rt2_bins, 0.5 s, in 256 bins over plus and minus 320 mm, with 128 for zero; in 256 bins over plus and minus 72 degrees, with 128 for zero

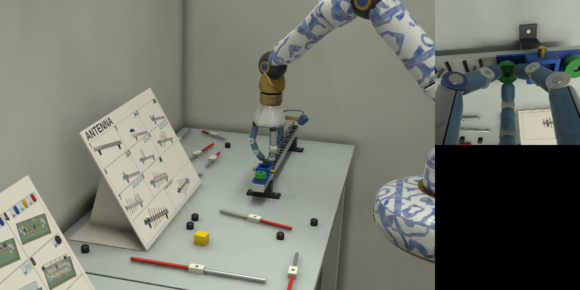R 527 -175 98, 1 1 -100, 56 83 1, 17, tips 0 -17 147, 15 8 147, -14 9 146. Base. Camera 198 1488 713, 26 -91 -33, -96 -28 2

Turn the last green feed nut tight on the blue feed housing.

0 128 128 128 128 128 27 225 128 128 128 128 128 128 128 128 128 128 128 128
